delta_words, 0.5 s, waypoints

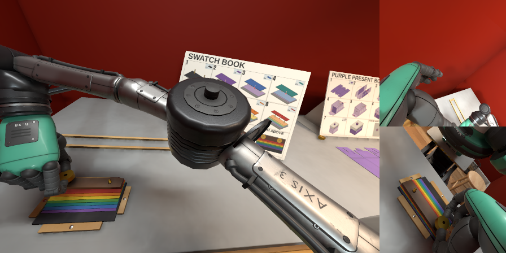R -222 271 150, 0 100 1, 49 1 -87, 9, tips 17 30 107, 18 63 108, 7 45 63, -10 43 56, -22 42 50. L -335 -80 -134, 20 36 91, 98 -10 -18, 96, tips 15 12 123, 21 -106 124, 4 -106 125, -13 -107 122, -28 -104 102. Base. Head -20 14. Camera 306, 7 57 82, 99 -13 0

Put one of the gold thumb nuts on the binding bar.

R down 2 near 2 close 9t500504498i501493497m500500500r500500500l500500500 L right 0 B500500500 E501500
